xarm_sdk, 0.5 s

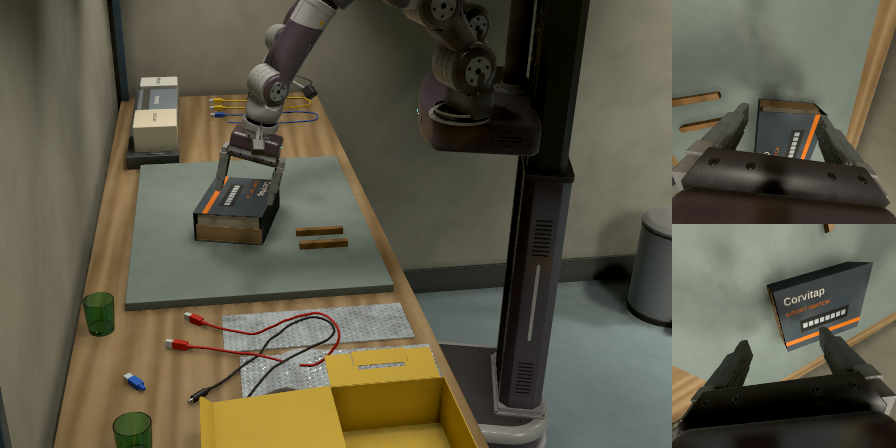R 494 175 168, 19 25 -95, 0 97 26, 94. L 474 406 148, 22 1 -97, 97 0 22, 94. Base. Camera 107 1920 824, 11 -89 -43, -99 -13 1
right.set_servo_cartesian([493.7, 174.7, 168.1, 164.7, 10.7, 176.9])
right.set_gripper_position(850)
left.set_servo_cartesian([473.9, 405.8, 148.3, 167.0, -0.4, 90.3])
left.set_gripper_position(850)
base.move(0.0, 0.0, 0.0)

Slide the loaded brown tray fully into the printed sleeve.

finish()
